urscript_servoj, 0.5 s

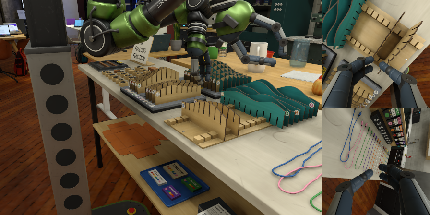R joints 47 -17 142 0 -111 -1, 336 -489 286, 57 -58 -59, 41 -42 81, 12, tips 0 -15 145, 12 14 147, -12 14 147. L joints -54 12 96 30 -99 95, 345 -187 158, 22 0 -97, -78 -60 -18, 12, tips 0 15 145, 12 -14 146, -12 -14 147. Torso joints 816. Base. Camera -100 -905 381, 35 86 -36, 92 -38 -1
servoj([0.8163, -0.2906, 2.4779, 0.0058, -1.9410, -0.0145]) # right
rq_move(231) # right
set_thumb([0.000, -0.015, 0.145]) # right
set_index([0.012, 0.014, 0.147]) # right
set_middle([-0.012, 0.014, 0.147]) # right
servoj([-0.9353, 0.2094, 1.6755, 0.5254, -1.7260, 1.6511]) # left
rq_move(231) # left
set_thumb([0.000, 0.015, 0.145]) # left
set_index([0.012, -0.014, 0.146]) # left
set_middle([-0.012, -0.014, 0.147]) # left
set_torso([0.816])
set_base([0.000, 0.000, 0.0000])

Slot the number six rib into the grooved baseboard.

servoj([0.8162, -0.2934, 2.4813, 0.0061, -1.9408, -0.0146]) # right
rq_move(230) # right
set_thumb([0.000, -0.016, 0.146]) # right
servoj([-0.9487, 0.4721, 1.2041, 0.5130, -1.8323, 1.1701]) # left
set_thumb([0.000, 0.014, 0.145]) # left
